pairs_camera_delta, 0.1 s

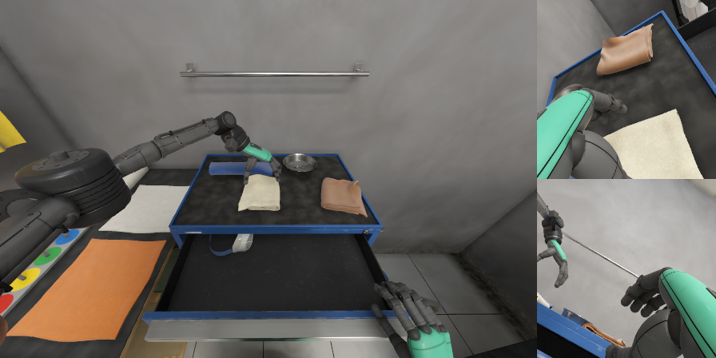R 237 259 382, -23 -33 91, -6 -93 -36, 49, tips 15 15 124, 21 79 125, 4 79 125, -12 80 121, -28 82 109. L -22 2 620, 2 84 55, -98 12 -15, 96, tips 15 10 123, 21 -103 125, 4 -103 125, -13 -104 122, -28 -102 103. Base. Head 0 36. Camera 581, 0 -79 -61

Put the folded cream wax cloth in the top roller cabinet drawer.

R: position x=+3 y=-25 z=+22 rotation rx=-1.5 ry=+0.3 rz=-0.4 grip=-1 thumb thumb_x=+0 thumb_y=+1 thumb_z=+0 index index_x=+0 index_y=+0 index_z=+0 ring ring_x=+0 ring_y=+0 ring_z=+0 little little_x=+0 little_y=-1 little_z=+0 | L: position x=+0 y=+2 z=+1 rotation rx=+0.0 ry=+0.4 rz=+0.3 thumb thumb_x=+0 thumb_y=+0 thumb_z=+0 index index_x=+0 index_y=+0 index_z=+0 middle middle_x=+0 middle_y=+0 middle_z=+0 ring ring_x=+0 ring_y=+0 ring_z=+0 | base forward=+0 left=+0 turn_left=+0.0 | head pan=-0.1 tilt=+0.0
